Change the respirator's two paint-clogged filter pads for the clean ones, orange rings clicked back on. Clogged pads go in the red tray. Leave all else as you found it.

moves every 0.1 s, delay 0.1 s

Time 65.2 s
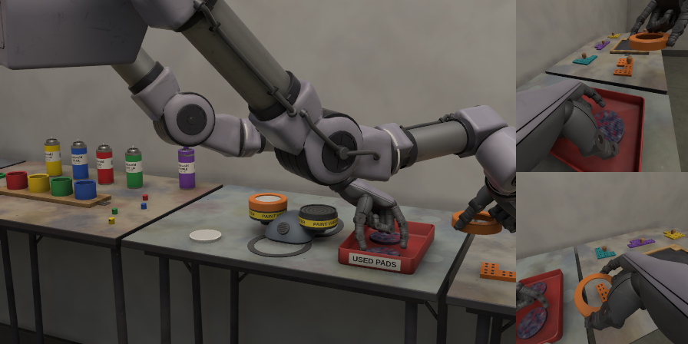C514 R595597535465578552587507549052t515504625i525595626m505545563r488543556l472540551e517548466 L558619568508590457404496474047t515495624i524412626m505456564r488458557l472461552e464552545

L480470506502500501500m500500506r500502506l500502505
L466470512504500501500t500503500m500500506r500502506l500502505
L454475516506500501500m500500505r500501505l500501504
L448481518506500502500
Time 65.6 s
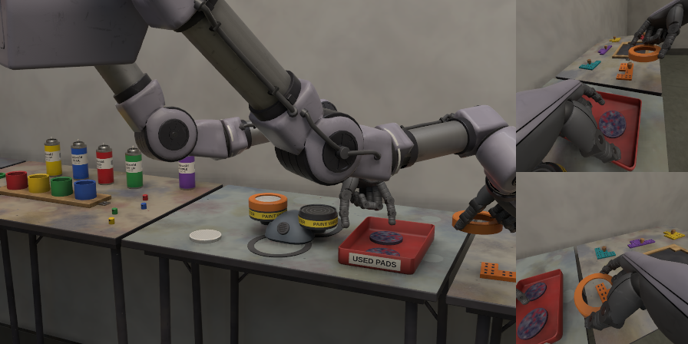C514 R595597535465578552587507549052t515504625i525595626m505545563r488543556l472540551e517548466 L549607571507592461404496473055t515501624i525406626m505456571r489460563l473463557e457558541

L447487518506500502500
L447490519506501502500m500500501
L448492518506501501500l500500501
L447493518507500501500
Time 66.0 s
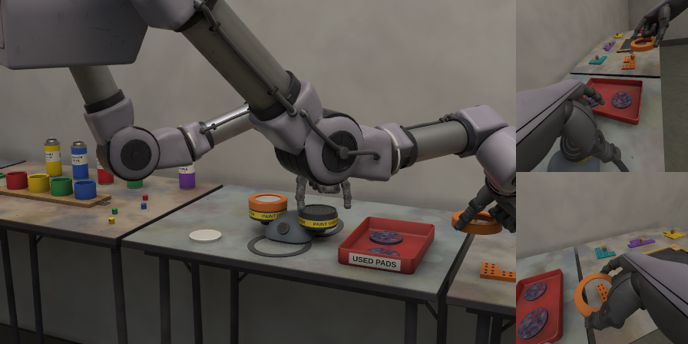C514 R595597535465578552587507549052t515504625i525595626m505545563r488543556l472540551e517548466 L527601579506595470404497473055t515501624i525406626m505456574r489460566l473463559e440566540

L446494519507500502500
L446494519506500502500
L447495519506501502500
L446496519506500501500
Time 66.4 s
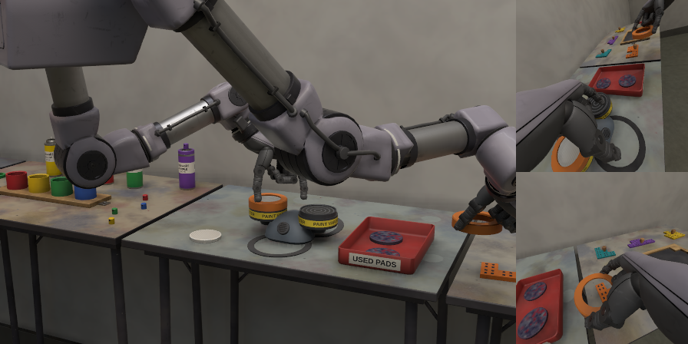C514 R595597535465578552587507549052t515504625i525595626m505545563r488543556l472540551e517548466 L506598587504598479404498473055t515501624i525406626m505456574r489460566l473463560e420569544

Ri495446490 L447499518506500501500
L446502519507500501500
L449509518506500501500
L451517517506500501500
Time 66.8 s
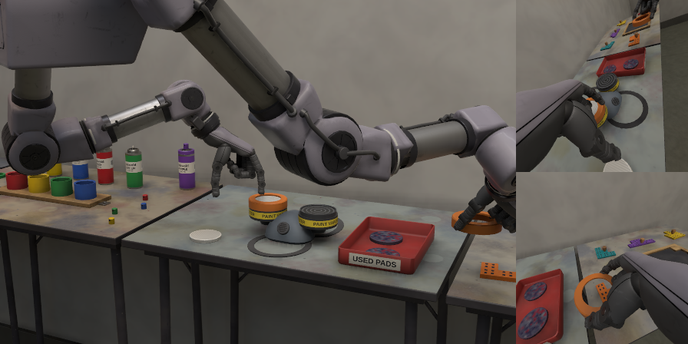C514 R595597535465578552587507549052t515504625i525595626m505545563r488543556l472540551e517548466 L484598595503599489404500473055t515501624i525406626m505456574r489460566l473463560e393565555

L460528514505500501500
L472535510504500501500
L484534505
L493527502
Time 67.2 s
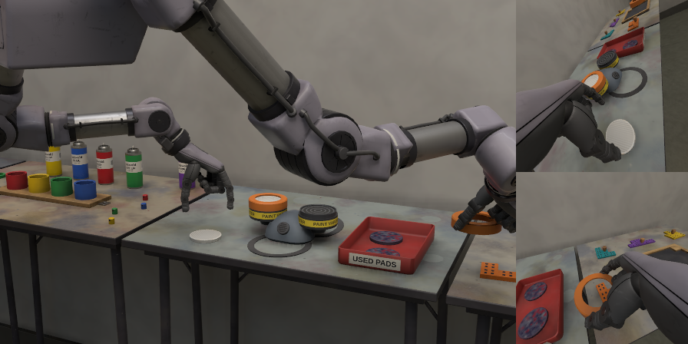C514 R595597535465578552587507549052t515504625i525595626m505545563r488543556l472540551e517548466 L469610601501600495404500473055t515501624i525406626m505456574r489460566l473463560e373556561

L498515501
hold
hold
hold
hold
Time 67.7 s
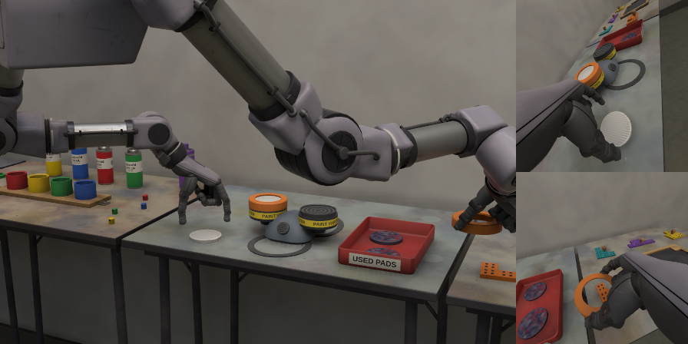C514 R595597535465578552587507549052t515504625i525595626m505545563r488543556l472540551e517548466 L468615601501600495404500473055t515501624i525406626m505456574r489460566l473463560e374557558

L500509500
L500517501
L500520500
L501517500
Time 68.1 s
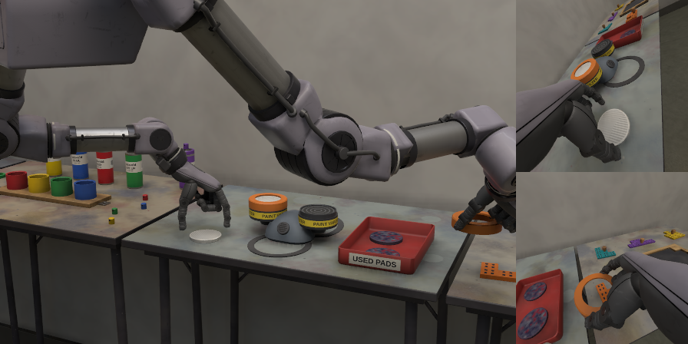C514 R595597535465578552587507549052t515504625i525595626m505545563r488543556l472540551e517548466 L468620601501600495404500473055t515501624i525406626m505456574r489460566l473463560e375558557

L500513500
L500509500
hold
L500502500500501500500
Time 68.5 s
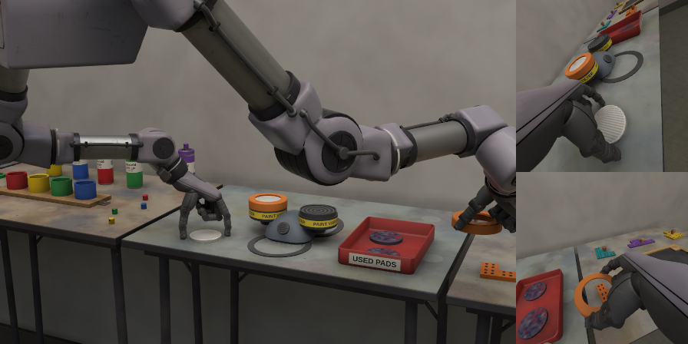C514 R595597535465578552587507549052t515504625i525595626m505545563r488543556l472540551e517548466 L468624601502600495404500473056t515502624i525406626m505456574r489460566l473463560e377560554

Li500499500
L499502500
Lt499497500i500501500
Lt499494500i499505500
Lt499490500i499508500
Lt500487500i499512500
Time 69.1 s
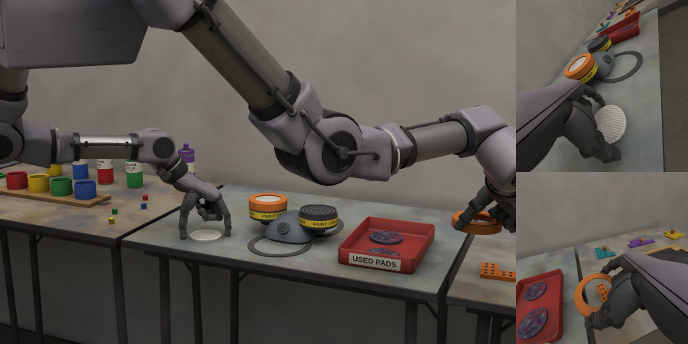C514 R595597535465578552587507549052t515504625i525595626m505545563r488543556l472540551e517548466 L468624601502600495404500473054t515501624i525407626m505456574r489460566l473463560e377560555

Lt500486500i499512500
Lt500496500i500503500
Lt500493500i499506500m500500498r500500498l500500498
Lt500492500m500500497r500500497
Lt500491500i499508500m500500497l500500497
Lm500500497r500500497
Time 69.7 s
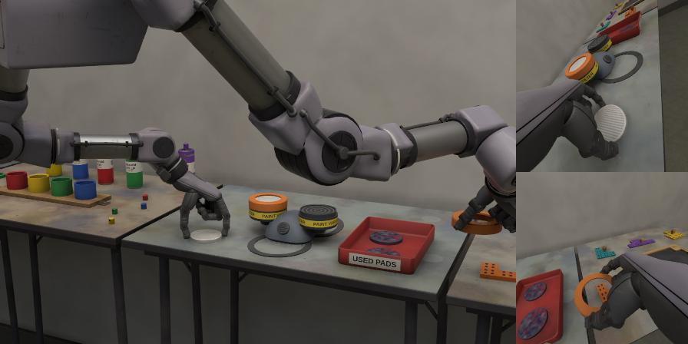C514 R595597535465578552587507549052t515504625i525595626m505545563r488543556l472540551e517548466 L468624602502600495404500473045t515494624i524413626m505456572r489460564l473463558e377560555

L499502500m500500497r500500497l500500498
L499500500m500500497l500500498
L499497500m500500497r500499497l500500498
L500492500
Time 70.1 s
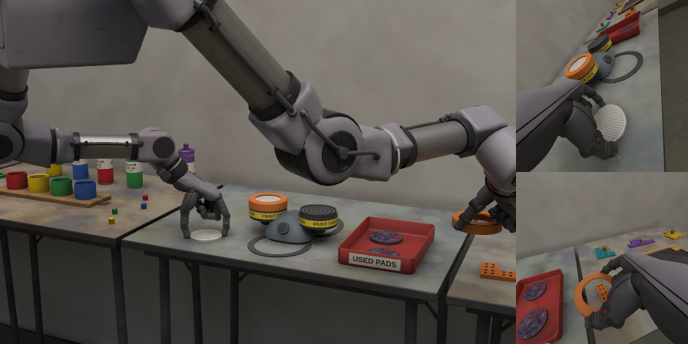C514 R595597535465578552587507549052t515504625i525595626m505545563r488543556l472540551e517548466 L468624602502600495404500473044t514493624i524413626m505456568r489460560l473463556e377560555

L501487500t502492501m500500497l500499498
Rt507544492i495445490 L501480500m500499498r500499499
L503473500
L510464499
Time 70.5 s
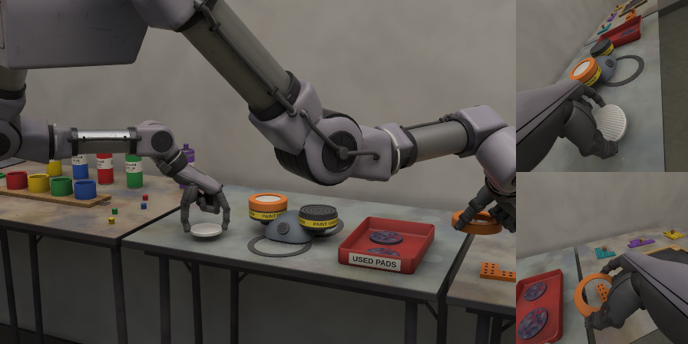C514 R595597535465578552587507549052t515504625i525595626m505545563r488543556l472540551e517548466 L468619601501600495404500473044t515493624i524413626m505456565r488459558l473462553e375558557

L519458499i499508500r500499499l500499499
L532461498
L543469497
L550481495
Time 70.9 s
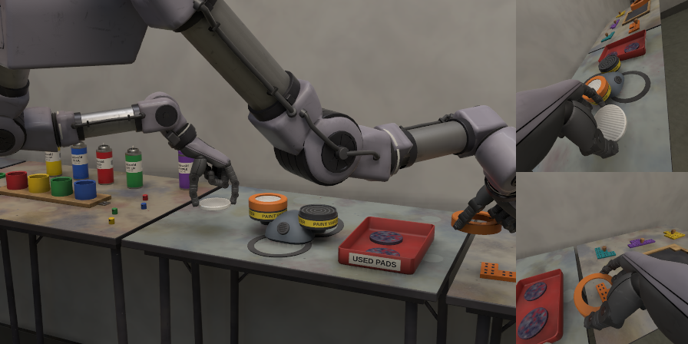C514 R594597535465578552587507549052t516503625i525595626m505545563r488543556l472540551e517548466 L475604601501600495404500473044t515493625i524414626m505455565r488458557l473461552e379559561

L553489495
L555494495500499501500
L555496496
L555498495500500500500
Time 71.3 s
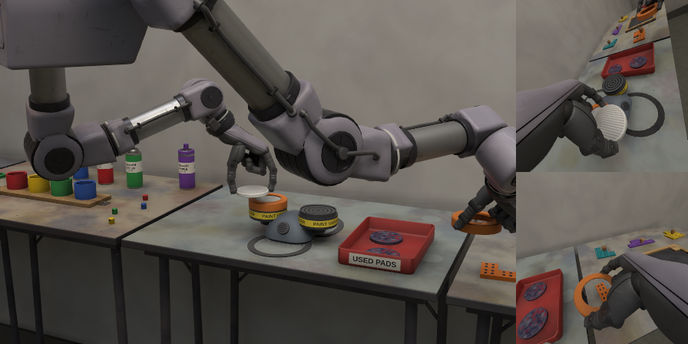C514 R595597535465578552587507549052t516503625i525595626m505545563r488543556l472540551e517548466 L496598599501600495404500473044t515493625i524414626m505455565r488457557l472461552e407568552

L553499496
L551502496500500500500
L546505496
L534509497
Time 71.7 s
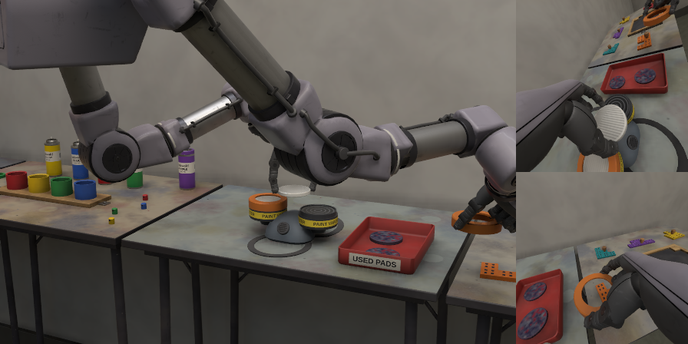C514 R595597535465578552587507549052t516503625i525595626m505545563r488543556l472540551e517548466 L518598597501600494404499473044t515493625i524414626m505455565r488457557l472461552e433567546

L520511498
L508508499
hold
hold
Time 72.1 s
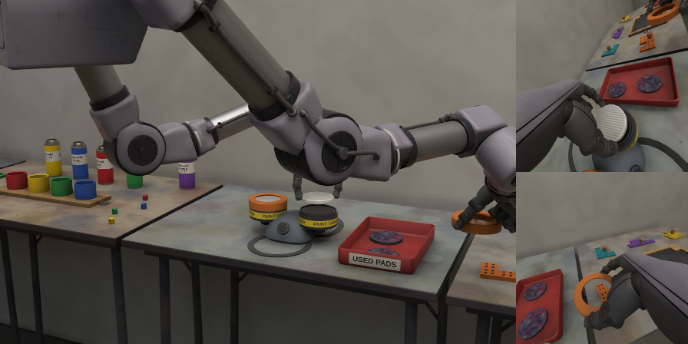C514 R595597535465578552587507549052t516503625i525595626m505545563r488543556l472540551e517548466 L528601596500600494404499473044t515493625i524414626m505455565r488457557l472461552e442564545

hold
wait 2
L499500501
hold
hold
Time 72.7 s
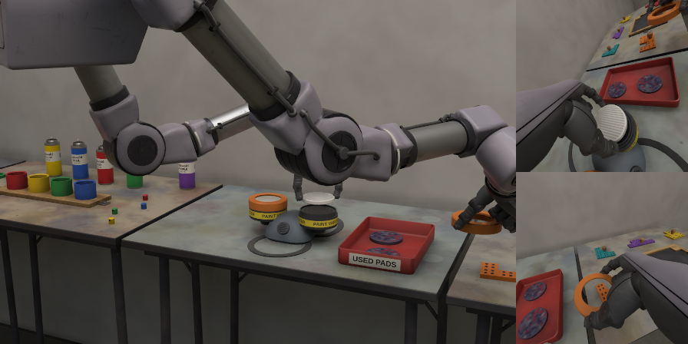C514 R595597535465578552587507549052t516503625i525595626m505545563r488543556l472540551e517548466 L528601596501600495404499473044t515493625i524414626m505455565r488457557l472461552e442565545

Rt504544493
hold
hold
L501506500
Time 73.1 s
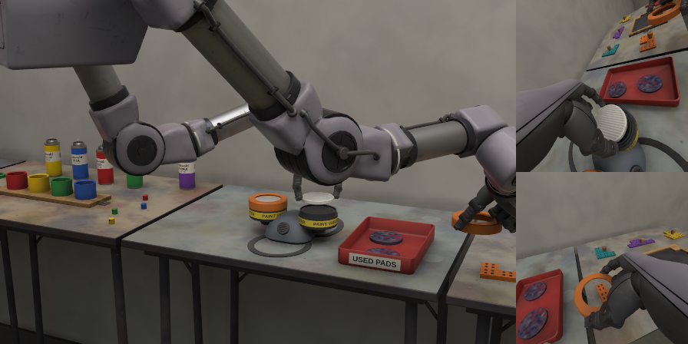C514 R595597535465578552587507549052t514504625i525595626m505545563r488543556l472540551e517548466 L528601597501600495404499473044t515493625i524414626m505455565r488457557l472461552e442565545

L501511499
L501512499
L500510499
L500508500t500492499
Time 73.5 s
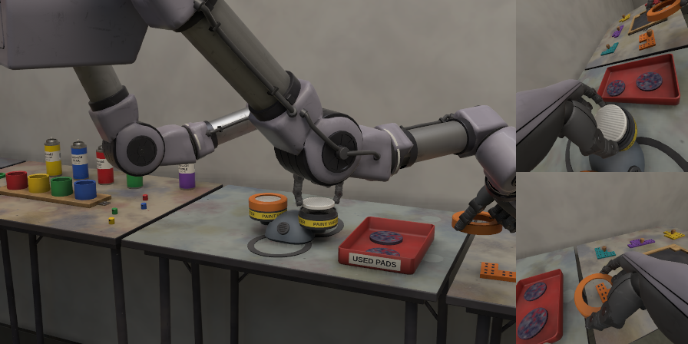C514 R595597535465578552587507549051t514504625i525595626m505545563r488543556l472540551e517548466 L528605596501600495404499473044t515493625i524414626m505455565r488457557l472461552e442565545

Rt507544493 L500506500
hold
hold
hold
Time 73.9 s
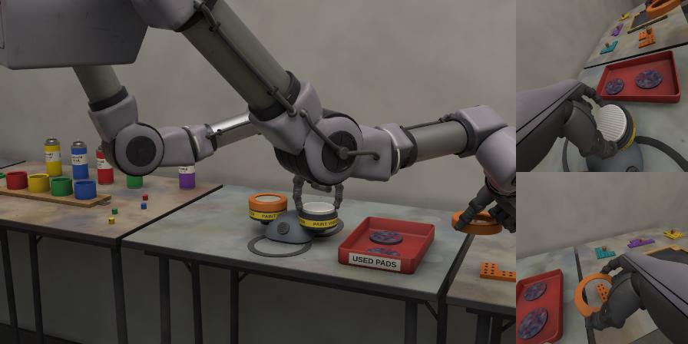C514 R595597535465578552587507549052t514504625i525595626m505545563r488543556l472540551e517548466 L529607596501600495404500473044t514493624i524414626m505455565r488457557l472461552e441565545

R492500502500497500500 Lt501496500i500504500
R482501504500494500500 L500500500t500500501i500501500
R470502506500491500500 L500499500t500501500i500499500
R463502507500489500500 L500498500i500499500
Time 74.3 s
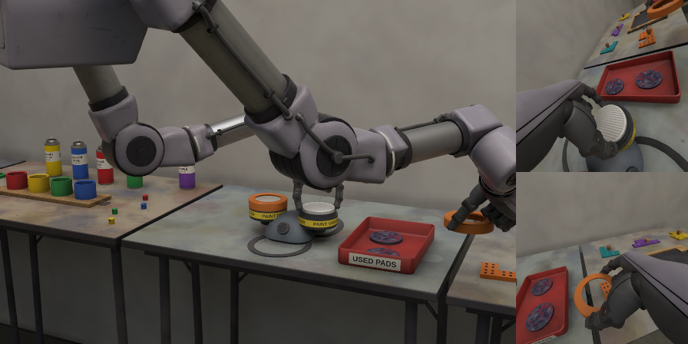C514 R590597536462578550584507554052t514503625i525595626m505545563r488543556l472540551e515549466 L529607596501600495404499473046t514495624i524413626m505455565r488457557l472461552e441565545

R460501508500488500500 L500495500t500501500i500499500
R463501508501489501500 L499491500t500501500i500499500
R470501506500490501500 L498484495497499499500t500505500i500495500
R478501505500492501500t508544492 L495479489493497498500t501508500i501492500m500501504r500502504l500501503
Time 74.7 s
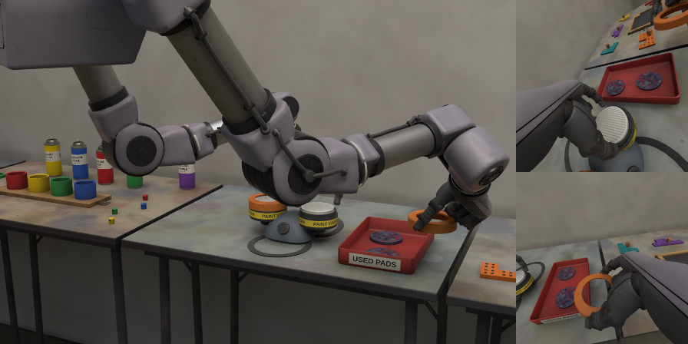C514 R574598539455578544575507566052t514503625i525595626m505545563r488543556l472540551e506554467 L528604596501600495404499473048t514496624i524412626m505455565r488457557l472461552e441565545

R490500502 L491480482488495496500t501510500i501490500m500500506r500501505l500501505
L488484476485493495500t501511500i501490500m500500506r500501505l500501505
R499500500 L486488473483493494500m500500505r500501505l500501504
R500500500 L487489472482493494500i500497500m500501504r500501504
